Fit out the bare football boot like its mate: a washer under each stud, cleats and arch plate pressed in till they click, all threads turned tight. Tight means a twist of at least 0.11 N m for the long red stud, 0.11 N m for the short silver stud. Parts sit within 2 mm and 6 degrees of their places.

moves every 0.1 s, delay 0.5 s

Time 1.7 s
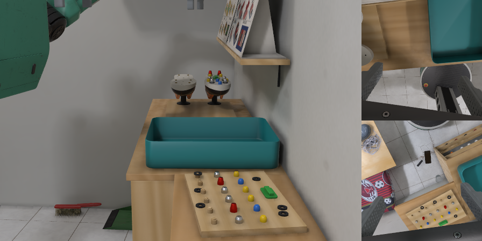C515 R441502508499600500528500596110e397461429 L512504618500600501472501404110e448464687

L498499501 B507527563
B507529569
B507531573
B507532576
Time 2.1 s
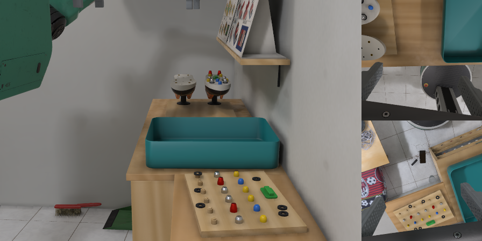C515 R450502523499600500517500598110e417461442 L510504640500600501482501402110e437464704

B508533578
B508533577
B507532576
B507530572
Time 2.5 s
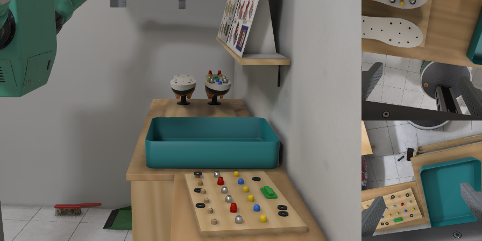C515 R463502555499600500497500600110e448461469 L498504681499600501502501400110e413464730

B507529568
B506527562
B505523555
B505519548
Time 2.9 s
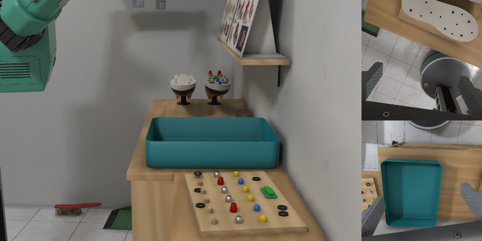C515 R469502590500600499476500597110e470461498 L476504720499600500523501403110e388464748

B505516538
B504512528
B502507518
hold
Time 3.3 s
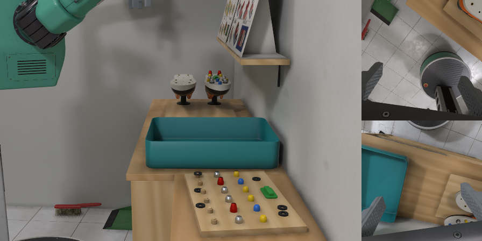C515 R467502630500600499454501589110e490461543 L444504758499600500545500411110e348464764

hold
hold
hold
hold
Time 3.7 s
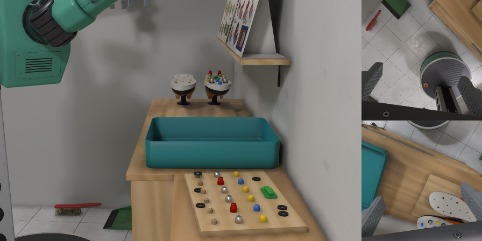C515 R463502647500600499445501584110e495461561 L426504772499600500554500416110e333464768

hold
hold
hold
R506505490500500500460
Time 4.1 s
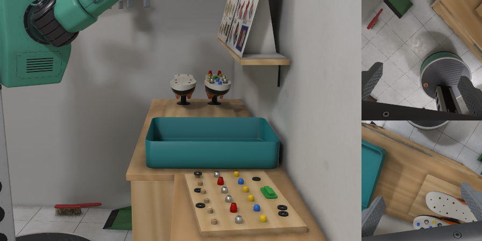C515 R463502647500600500445500583110e495461561 L426504772499600500555501416110e333464768

R513511481500501500460
R519516472500504501460
R523519466500507501460e501522463
R524522462500510500460e497523458
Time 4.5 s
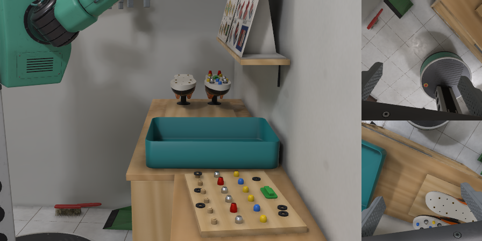C515 R463502648500600499445501583110e495461561 L426504773499600500555501416110e333464768

R524523459501512498479e494527455
R524524457502513495500e491531452
R524524457502513492500e487530453
R523524457503513490500e483532454
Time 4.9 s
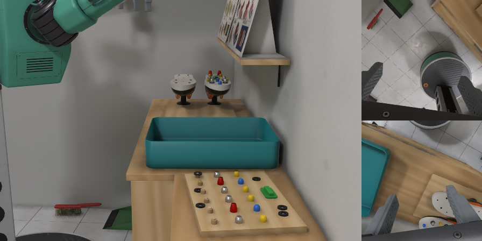C515 R470508639499600499448500586060e496469548 L426504773499600500555500416110e333464768

R521523456503512489500e479535454
R519524454501513491500e476536457
R517524454500513494500
R516524454500513497500
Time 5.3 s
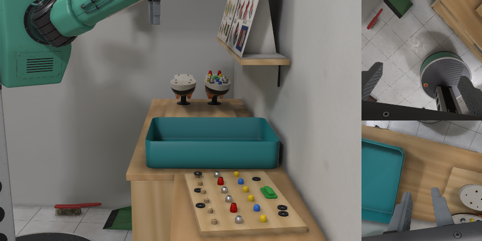C515 R481519621504600502465500594028e492482527 L426504772499600500555501416110e333464768

R515524453500513499500
R513525452500513502500
R511525452499512504500
R511524453500512505500
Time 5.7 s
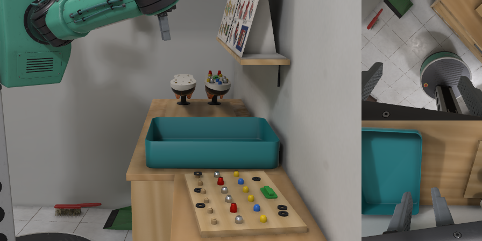C515 R491530601518598503484500599028e481499507 L426504772499600500555501416110e333464768

R511524453500513506500e465526482
R510524453500513507500e467525485
R511524454501513506500
R511525454501513505500e469510489
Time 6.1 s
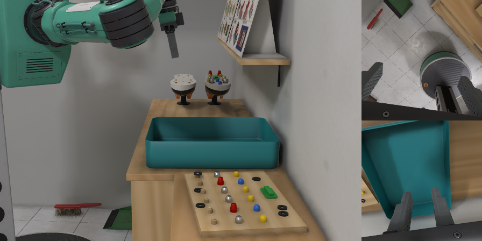C515 R498541580517598500504499600028e465515492 L426504772499600500555501416110e333464768

R511525454501513504500e470500489
R511524454501513503500e474496491
R512523453500512502500e479500494
R513523454500512501500e481502495
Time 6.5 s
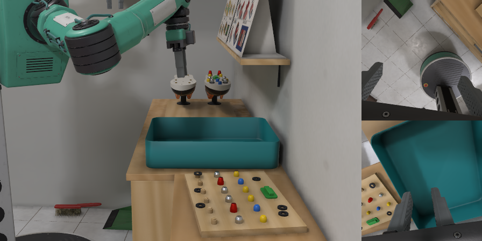C515 R503552560507600499523500597028e449527485 L426504772499600500555501416110e333464768

R513524454500513500500e485503497
R512524454500513499500e487504498
R512523455499512499500e491505499
R511521459499512499500
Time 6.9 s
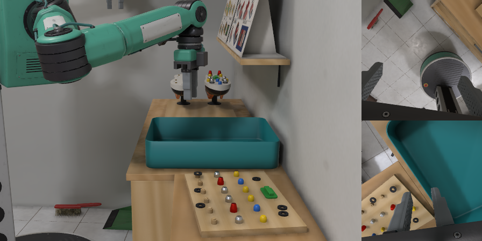C515 R508563542501600500540500592028e439527481 L426504772499600500555501416110e333464768

R510518465500512499500
R507513474500510499500
R504509482499506500500e502503501
R502504491499503500500e502503501
